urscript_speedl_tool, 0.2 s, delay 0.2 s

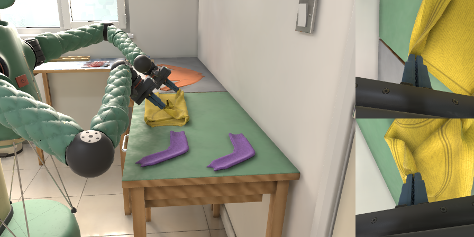R -66 388 1187, 72 69 7, -68 73 -6, 2. L -10 404 1507, 78 62 7, -62 78 -5, 2. Base. Camera 1220, 0 35 94, 100 0 0

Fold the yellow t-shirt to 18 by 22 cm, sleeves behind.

speedl(in_tool([0.000, 0.000, 0.000, 0.00, 0.00, 0.00]), a=5) # right
rq_move(242) # right
speedl(in_tool([0.000, 0.000, 0.000, 0.00, 0.00, 0.00]), a=5) # left
rq_move(244) # left
set_base([0.000, 0.000, 0.00])
